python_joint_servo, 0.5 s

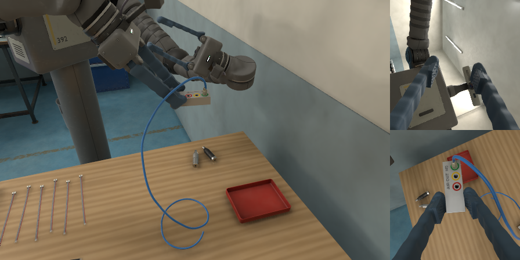R joints 107 42 -95 86 -93 68 -18, 683 -138 1153, 41 48 -77, 69 -72 -7, 27. L joints 54 1 -21 56 -88 137 146, 506 -2 1206, -66 -61 44, 17 45 88, 50. Camera 989 -478 1397, -49 65 -59, 79 61 1
right.servo_j([1.859, 0.735, -1.650, 1.496, -1.624, 1.193, -0.318])
right.gripper.move(0.027)
left.servo_j([0.950, 0.022, -0.365, 0.972, -1.531, 2.385, 2.553])
left.gripper.move(0.050)

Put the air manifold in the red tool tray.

right.servo_j([1.697, 0.531, -1.717, 1.326, -1.778, 1.021, -0.182])
right.gripper.move(0.000)
left.servo_j([0.949, 0.022, -0.364, 0.974, -1.531, 2.383, 2.556])
